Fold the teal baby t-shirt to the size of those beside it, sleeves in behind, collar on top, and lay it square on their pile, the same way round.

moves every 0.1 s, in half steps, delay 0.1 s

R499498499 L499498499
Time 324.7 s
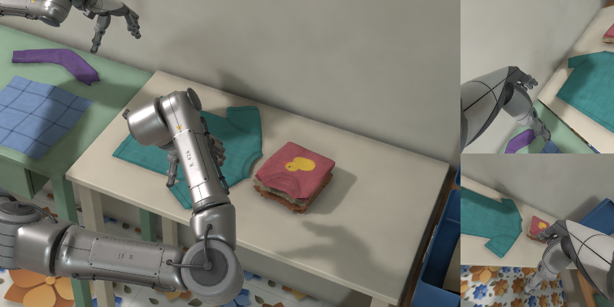C544 R485801552500600500577500564104t509490633i525612635m507613635r489613631e498772457 L434792657500600500423500436104t509510633i525388635m506387635r489387631e336775668

B501497502
B502490507
B504479514
B507469521
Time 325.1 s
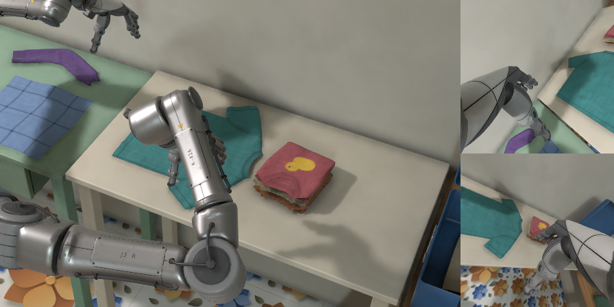C544 R487800552500600500576500565104t509490633i525612635m507613635r489613631e502772458 L433792657500600500424500435104t509510633i525388635m506387635r489387631e336775665

B510459528
B512451533
B514444538
B516439542
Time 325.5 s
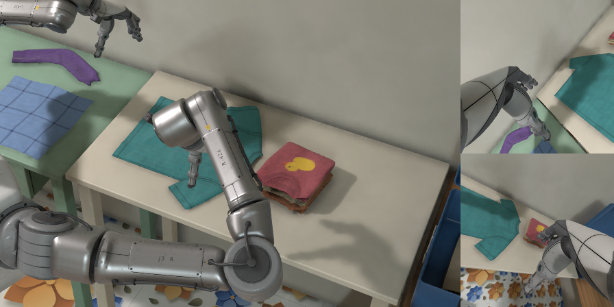C544 R500801552500600500570500572104t509490633i525612635m507613635r489613631e523772460 L437792651500600500430500428104t509510633i525388635m506387635r489387631e338775652

B517435545
B517432547
B517431547
B517433546
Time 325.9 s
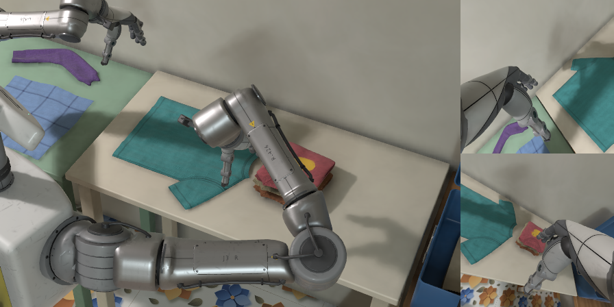C544 R519801556500600500558500582104t509490633i525612635m507613635r489613631e552772467 L442792644500600500442500419104t509510633i525388635m506387635r489387631e343775632

B517436544
B515440542
B513446537
B511454532
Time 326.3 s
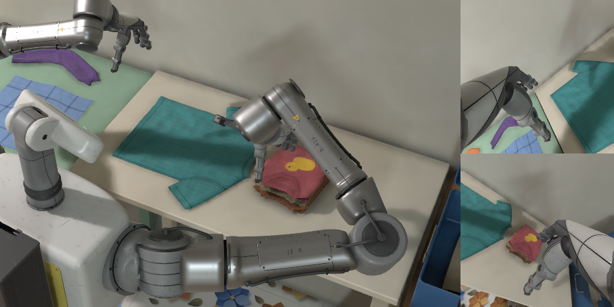C544 R534801561500600500548500588104t509490633i525612635m507613635r489613631e577772477 L447792640500600500452500412104t509510633i525388635m506387635r489387631e350775616

B509462526
B507472520
B504482512
hold
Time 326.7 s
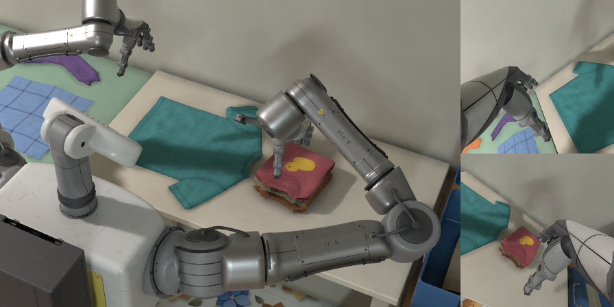C544 R540801564500600500544500590104t509490633i525612635m507613635r489613631e589772484 L449792638500600500456500410104t509510633i525388635m506387635r489387631e354775608

hold
hold
hold
hold
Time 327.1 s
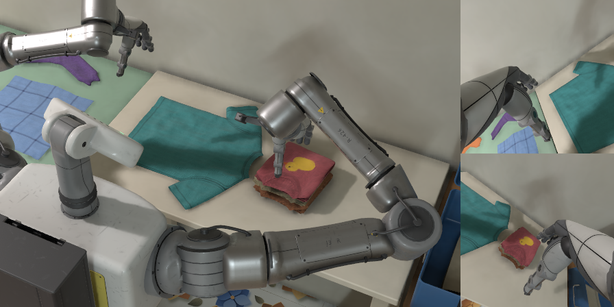C544 R539800564500600500544500590104t509490633i525612635m507613635r489613631e590772483 L448792638500600500456500410104t509510633i525388635m506387635r489387631e354775607

hold
hold
hold
R496498513t500501500i500499500m500498500r500498500 L500504503t500498500i500502500m500502500r500502500
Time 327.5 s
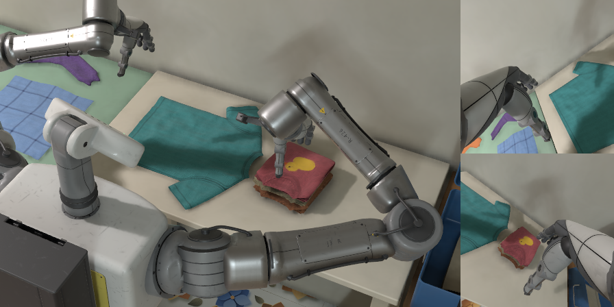C544 R539801564500600500544500590104t509490633i525612635m507613635r489613631e590772483 L448792638500600500456500410104t509510633i525388635m506387635r489387631e354775607

R494498527t501505501i500495501m500495500r500495500 L505508510t501495501i500505501m500505500r500505500
R493500540t501508501i500492501m500492500r500492500 L508514515t501492500i500508500m500508500r500508500
R492502544t502510500i500490500m500490500r500490500 L508516515t501491500i500509500m500510500r500510500
R489502550t502510500i500490500m500489500r500489500 L509518517t502490500i500510500m500511500r500511500
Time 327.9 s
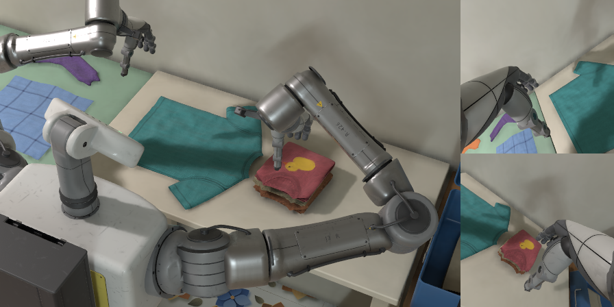C544 R538801571500600499544501590089t510498634i525603636m506605635r489605631e588773491 L450795641500600500456499410089t510502634i525397635m506396635r489395631e356777608

R490504556t502509500i500491499m500489500r500489500 L511518518t502490500i500510500m500511500r500511500
R490506561t502509500i500491500m500489500r500489500 L511522521t502489500i500511500m500511500r500511500
R487508564t502510500i500490500m500489500r500490500 L511526521t502489500i500511500m500511500r500511500
R487510567t502511500i500489500m500489500r500489500 L512528522t502489500i500511500m500511500r500511500
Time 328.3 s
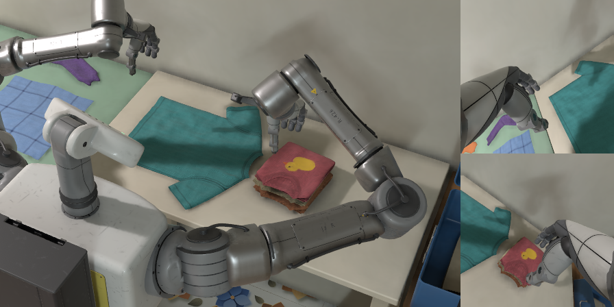C544 R536803586500600499544501590061t512512634i525589636m506589635r489589631e585775502 L453800646500600500456499410059t512487634i525412636m506411635r489411631e358780609

R486512569t502510500i500489500m500489500r500489500 L512530522t502489500i500511500m500511500r500511500
R486516571t502510500i500489500m500489500r500489500 L512530525t502490500i500511500m500511500r500511500
R485518573t501509500i500493500m500495500r500495500 L514532524t501491501i500505500m500505500r500505500
R486522574t501508500i500495500m500495500r500495500 L514534524t500498500i500505500m500505500r500505500
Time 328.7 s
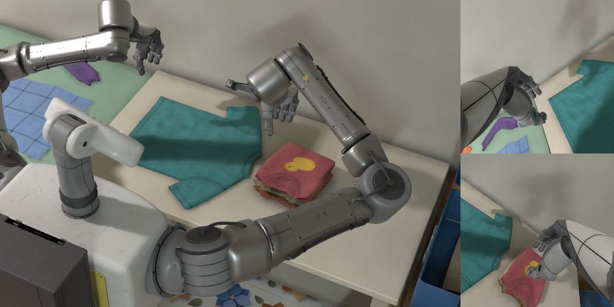C544 R533806599500600499544501590039t514522634i525578636m506578635r489578631e579777514 L455806651500600500456499410037t514476634i525423636m506422635r489422631e361784610

R485524573t500502500i500496500m500496500r500496500 L514536524t500498500i500503500m500504500r500503500
R486528571t500503500e467524551 L512538522t500498500m500501500r500503500
R486528571t500506499i500495499m500498499e462524550 L511538521t501488498i499506499m500503499e514520502
R484530570t500500501i500499500m500499500e460524550 L512538519t500499500i500501500m500501500
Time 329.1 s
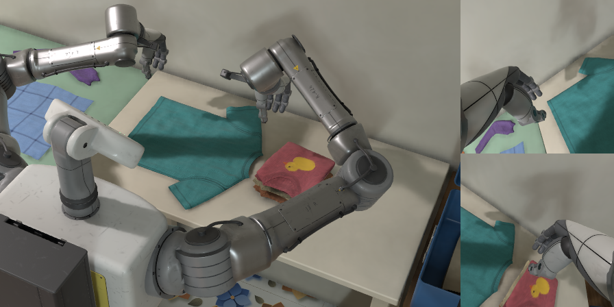C544 R530812615500600499544501590030t515528634i525573635m506574635r489574631e572781525 L458815656499600499456499410030t515472634i525427635m506425635r489425631e364789610

R484528567t500500501 L512534519t500496499i500503499m500503499
R486536563t500498500 L512542516t499504501i501498500m500500501
R487534564i500501500 L512540516
R485534560m500501500 L509538517
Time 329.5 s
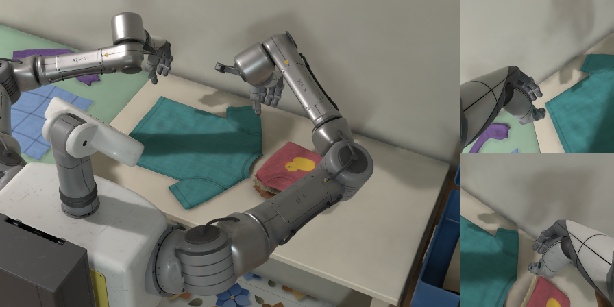C544 R527820631500600499544501590030t515527634i525573636m506573635r489574631e563783534 L461824661500600499456499410029t515472634i525427635m506426636r489425631e366793610

R487534556 L509536514
R488532551 L509536511
R488534549 L509536511
R489538544 L507534510
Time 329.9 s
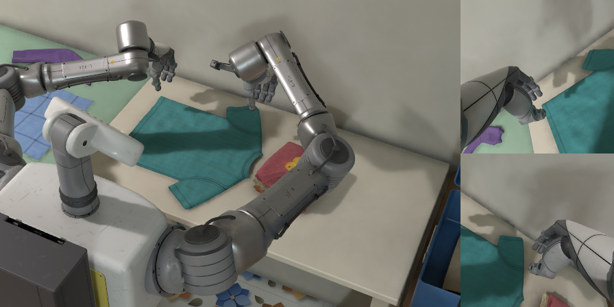C544 R524827642500600499544501590031t515527634i525574635m506574635r489574631e555786542 L463832664500600499456499410029t515472634i525427635m506426636r489425631e369797610

R489542541503500500500 L507532510
R490544537 L507530507
R490542532 L504528504
R493540526 L504526504
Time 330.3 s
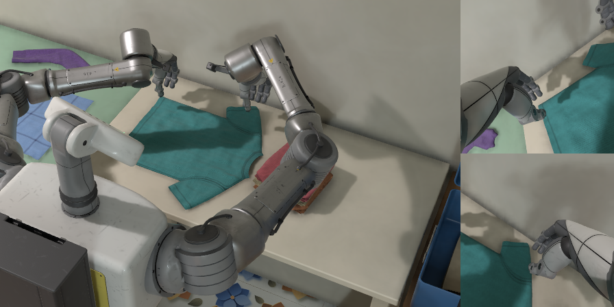C544 R522836651500600499543501590031t515527634i525574635m506574635r489574631e547789547 L464839666500600500456500410029t515472634i525427635m506426636r489425631e370801609

R494536521 L503522503
R495530517 L503518503
R495524514 L503514503
R499512507e482516508 L503508500
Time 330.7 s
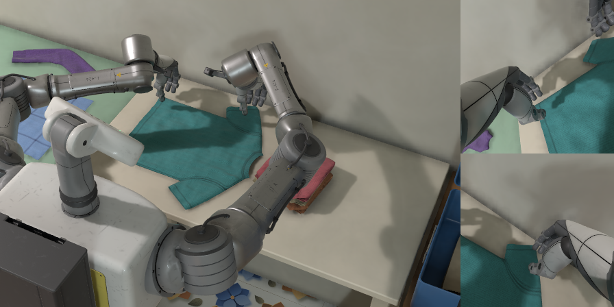C544 R521842654500600500543500590031t515527634i525574635m506574635r489574631e542791549 L464843667500600500456500410029t515472634i525427635m506426636r489425631e371803609

R500504500
hold
hold
hold
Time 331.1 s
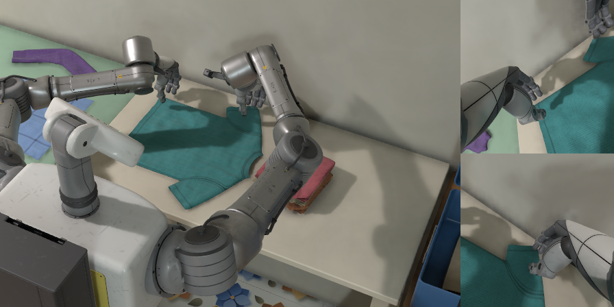C544 R521843655500600500543500590031t515527634i525574635m506574635r489574631e542793549 L464843667500600500456500410029t515472634i525427635m506426636r489425631e371804609

L500498497
R501496496 L501496496
R503494494 L500496494
hold
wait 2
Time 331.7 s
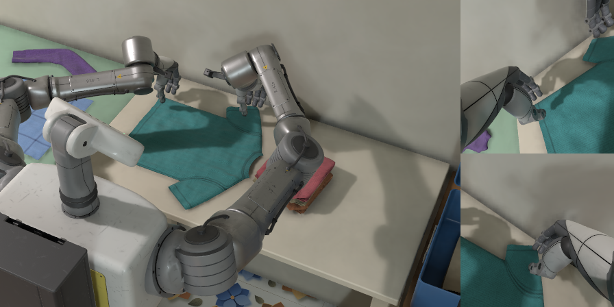C544 R521843655500600500544500590031t515527634i525574635m506574635r489574631e542793549 L464843667500600500456500410029t515472634i525427635m506426636r489425631e371804609

R500500500 L501500499
R500502500 L500502497
R500506503 L499504499
R500508503 L499506499
R500508503 L499510499
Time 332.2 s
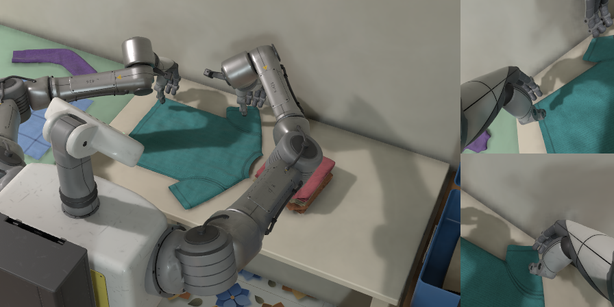C544 R521844655500600500544500590031t515527634i525574635m506574635r489574631e541793550 L464844667500600500456500410029t515472634i525427635m506426636r489425631e371804608

R503508503 L499510499
R503510503 L499510499
R501512501 L500510497e501502499
R500512500 L501510499
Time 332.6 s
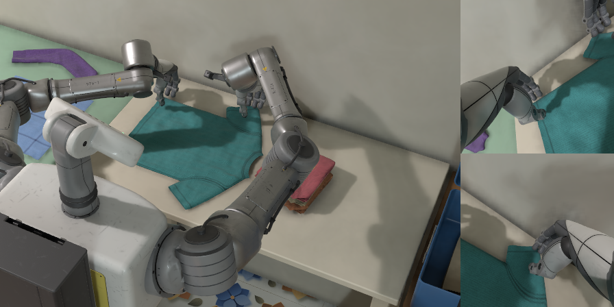C544 R521846657500600500543500590031t515527634i525574635m506574635r489574631e539794550 L464847667500600500456500410029t515472634i525427635m506426636r489425631e371805608

R501512499 L501508499
R501510499 L500510497
R501510499 L500510497
R500508497 L500508497
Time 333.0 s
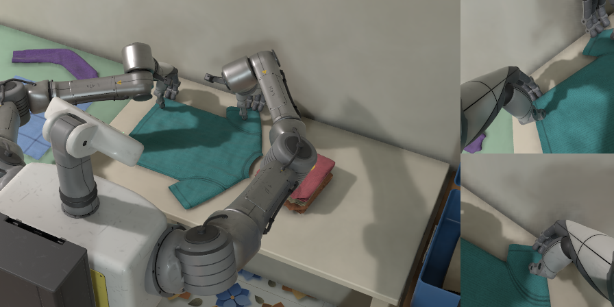C544 R521849657500600500543500590031t515527634i525574635m506574635r489574631e539795551 L464849667500600500456500410029t515472634i525427635m506426636r489425631e371806608

R501506496 L501504496
hold
Lm500500499
Rm500499500 L501500499
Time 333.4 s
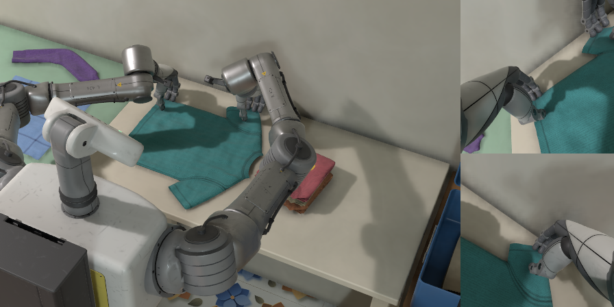C544 R521850657500600500543500590030t515527634i525574635m506574635r489574631e539795551 L464850667500600500456500410029t515472634i525427635m506427635r489425631e371807608

Rt500500501 Lt500501500
Rt500501501i500498500m500498500r500498500 Lt500498500m500501500r500502500
R500502494500500500500t501504500i500495500m500495500r500495500 L498500496t501495500i500504500m500504500r500505500
R498502490t501506500r500495500 L498500493501500499500
R498502490t501506500i500495500m500495500r500495500 L497500492t501495500i500504500m500504500r500505500
R498502490501500499500i500495500m500495500r500495500 L497500492503500500500t501496500i500504500m500504500r500505500
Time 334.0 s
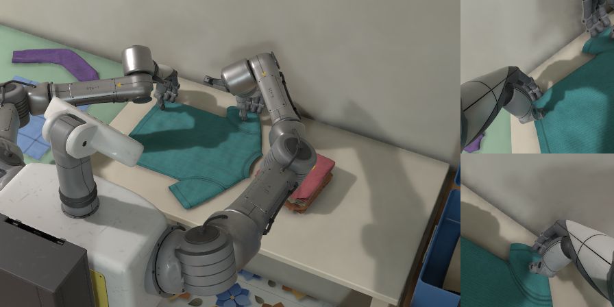C544 R521850656500600500543499590022t515531634i525569635m506569635r489569631e539796550 L464850666500600500456500410022t515468634i525430635m506430635r489430631e370807607

R498502490t501505500i500495500m500495500r500495500 L498500493t501496500i500504500m500504500r500505500
R498502490t501505500i500495500m500495500r500495500 L498500493t501496500i500504500m500504500r500505500
R498502490503500500500t501505500i500495500m500495500r500495500 L498500493501500499500t501496500i500504500m500504500r500505500
R497502492t501505500i500495500m500495500r500495500 L497500492i500504500m500504500r500505500
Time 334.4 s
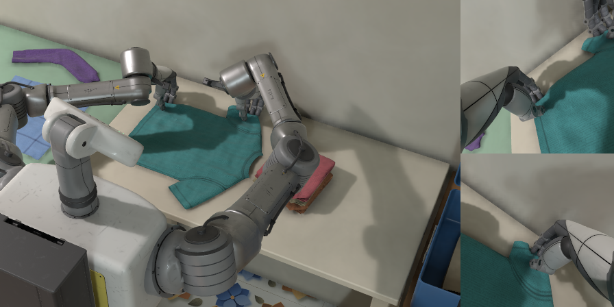C544 R520850655501600501543499590011t516537635i525564636m506563635r489563631e541796549 L463850665500600501456501410012t516463634i525435635m506435635r489436631e369807607

R497502492t501505500i500494500m500495500r500495500 L497500492t501497500i500504500m500504500r500505500
R497504492t501505500i500494500m500495500r500495500 L497500492503500500500t500497500i500505500m500504500r500505500
Rt501505500i500494500m500494500r500495500 Lt500497500i500505500m500504500r500505500
R500504494t501505500i500493499m500494500r500494500 Lt500497500i500505500m500505500r500505500
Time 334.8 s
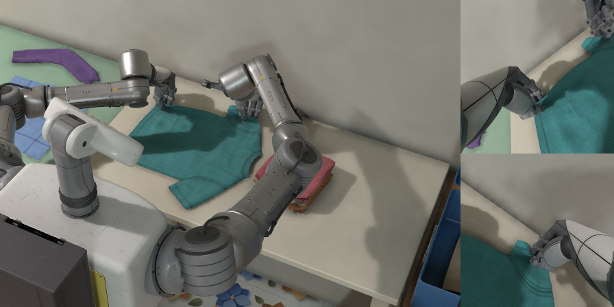C544 R520850654501600502543497590000t517542635i525558636m506558636r489557632e542796548 L462850664501600502456503410003t517459634i525440635m506439635r489442631e368808606

Rt501506499m500494499r500495500 Lt500497501i499506500m500505500r500505500
Rt501505499i499496499m500498499 Lt501496501i499506500m500505500r500504500
Rt502517494i497489496m499494497 Lt501494500i499507499m500506500
Rt504530486i495482492m499490494 Lt501492499m500507499
